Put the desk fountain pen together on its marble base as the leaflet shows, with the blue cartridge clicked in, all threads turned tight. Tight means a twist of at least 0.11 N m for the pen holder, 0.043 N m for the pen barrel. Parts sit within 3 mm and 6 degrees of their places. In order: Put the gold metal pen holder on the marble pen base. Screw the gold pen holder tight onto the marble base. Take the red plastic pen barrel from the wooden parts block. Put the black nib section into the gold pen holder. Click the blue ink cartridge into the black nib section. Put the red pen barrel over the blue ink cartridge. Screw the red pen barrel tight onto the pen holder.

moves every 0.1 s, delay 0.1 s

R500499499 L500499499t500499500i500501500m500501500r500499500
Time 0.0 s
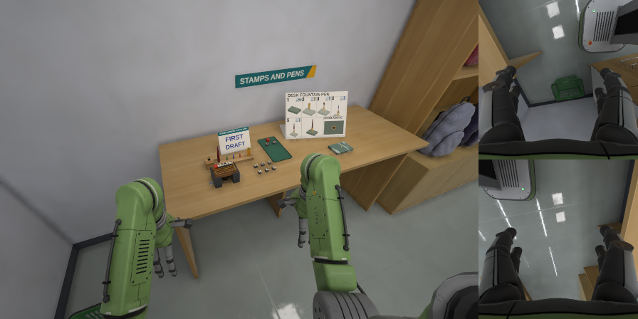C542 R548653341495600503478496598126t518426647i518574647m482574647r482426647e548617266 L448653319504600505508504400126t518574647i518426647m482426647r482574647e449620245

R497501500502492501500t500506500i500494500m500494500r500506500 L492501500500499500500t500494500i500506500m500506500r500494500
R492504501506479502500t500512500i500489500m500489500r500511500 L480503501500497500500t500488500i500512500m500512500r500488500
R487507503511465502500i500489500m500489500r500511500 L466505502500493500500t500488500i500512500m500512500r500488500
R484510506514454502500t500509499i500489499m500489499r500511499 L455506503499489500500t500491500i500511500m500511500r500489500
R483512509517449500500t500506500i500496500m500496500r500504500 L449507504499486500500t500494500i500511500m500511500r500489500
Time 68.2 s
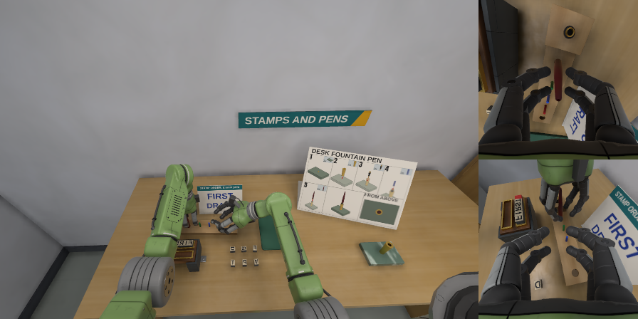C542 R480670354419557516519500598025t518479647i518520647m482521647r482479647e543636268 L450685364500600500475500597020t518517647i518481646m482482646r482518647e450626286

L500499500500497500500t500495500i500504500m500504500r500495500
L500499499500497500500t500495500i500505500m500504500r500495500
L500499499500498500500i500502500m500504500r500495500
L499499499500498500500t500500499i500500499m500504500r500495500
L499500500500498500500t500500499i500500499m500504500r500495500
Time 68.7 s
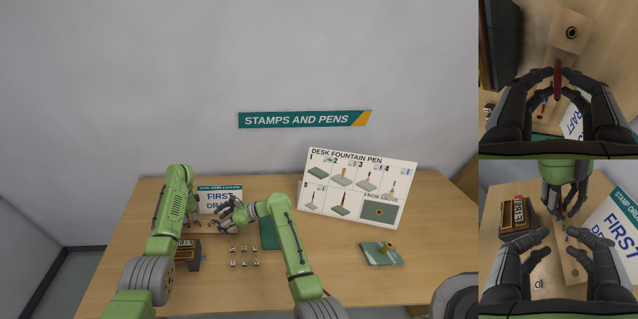C542 R480670354419557516519500598025t518479647i518520647m482521647r482479647e543636268 L450685364500600500471500596011t518512647i518485647m482487646r482512647e450626286

L500500500500497500500m500504500r500495500
L500499499m500504500r500495500
L500499499501498500500i500499500m500505500
L500499499501497500500m500502500r500499500
Lt500495498i500507498m500507497r500493496
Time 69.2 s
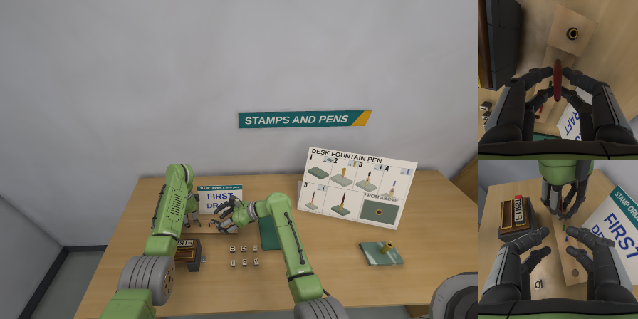C542 R480670354419557516519500598025t518479647i518520647m482521647r482479647e543636268 L450685364500600500467500595012t518513647i518484646m482492647r482506647e450626286

L500497499500499500500t500490496i500515494m500513493r500485492
L500494499t500487494i500519492m500518490r500481489
L500490499t500488495m500517491r500482491
R498500499 L499485499500497500500i500517493
R488501502500499500500 L496475502500484500500
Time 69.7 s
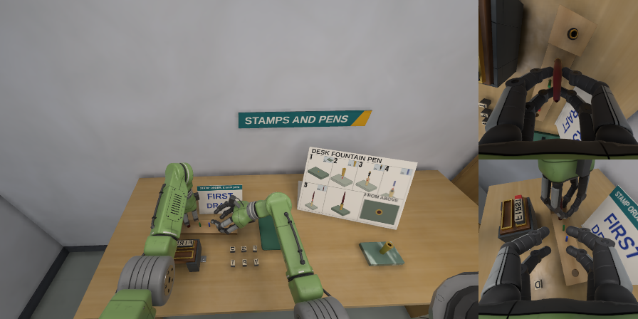C542 R480670354419557516519500598025t518479647i518520647m482521647r482479647e543636268 L450683364500600500465500594008t518511646i518486646m482494646r482504646e450625286

R476502505500497500500 L492465506500469499500
R463502509500495500500 L485459510500457499500
R455503511500494499500 L479459512499450500500
R451503512501494499500 L474460513499448500500
R451504511501493500500 L473461512500447500500
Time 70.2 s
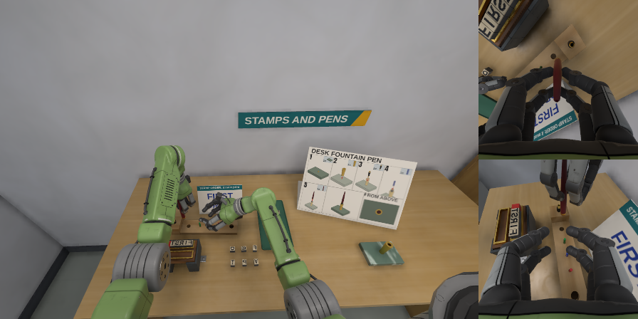C542 R466672358419557510513500599025t518479647i518520647m482521647r482479647e538634277 L444666368500600500419500559008t518511646i518486646m482494646r482504646e447618292

R453507509501493500500 L471461510500447500500
R456508507500494500500 L471461508500447500500
R467509504500496500500 L472461506500447500500
R480507501 L473462505500449500500
R492504499e495499505 L481470503500464500500e489473510
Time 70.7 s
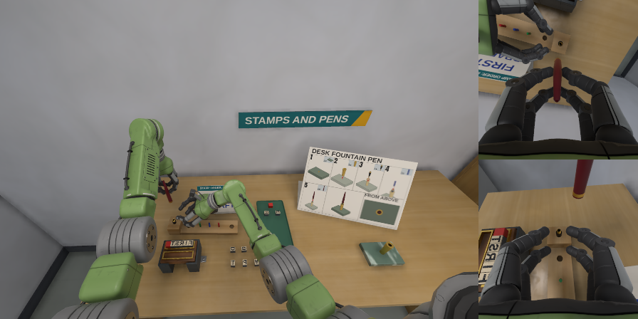C542 R443676362418558501501500600025t518479647i518520647m482521647r482479647e526627291 L429646374500600500405500467008t518511646i518486646m482494646r482504646e440606300

Re498501503 L489480501500480500500e493479507
R502498499501500501500 L496489499500492500500e496488504
Re500500502 Le499495502
hold
hold
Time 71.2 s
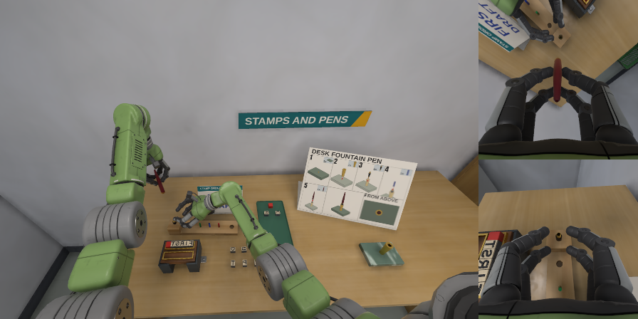C542 R441678362418557501501500600025t518479647i518520647m482521647r482479647e525628292 L423637375500600500424500435008t518511646i518486646m482494646r482504646e436598303

hold
hold
L502499497
R502499498
L502499497
hold
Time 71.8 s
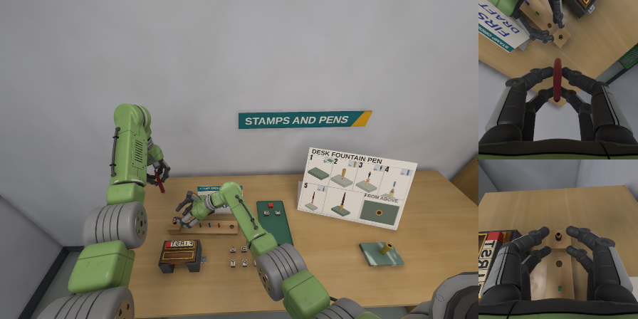C542 R441678362418557501501500600025t518479647i518520647m482521647r482479647e525628292 L424638375500600500423500436008t518511646i518486646m482494646r482504646e437598302

hold
hold
R493503499
R486508500
R483511500
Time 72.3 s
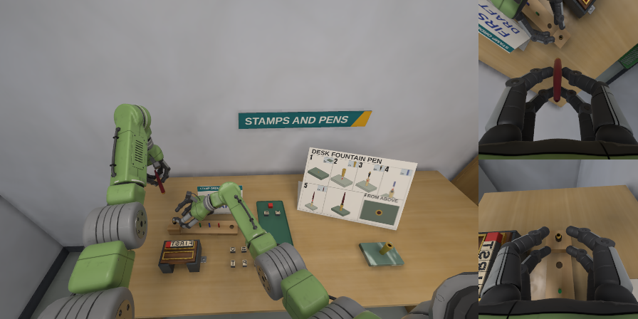C542 R439679362418557501501500600025t518479647i518520647m482521647r482479647e524628292 L424638375500600500423500436008t518511646i518486646m482494646r482504646e437598302

R484511499
R486509498
R488507499
R492505499
R495503498
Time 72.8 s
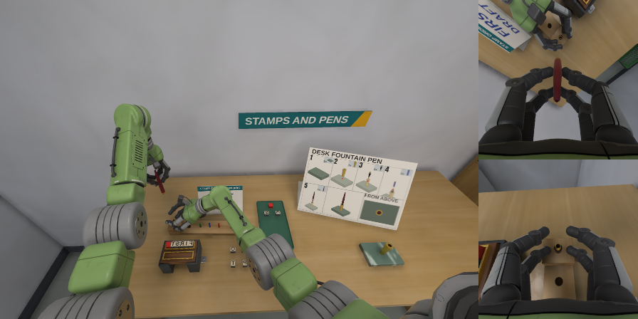C542 R431684362418557501501500600025t518479647i518520647m482521647r482479647e519625296 L424638375500600500423500436008t518511646i518486646m482494646r482504646e437598302

R498502498
hold
hold
R501502498
hold
Rr500499501
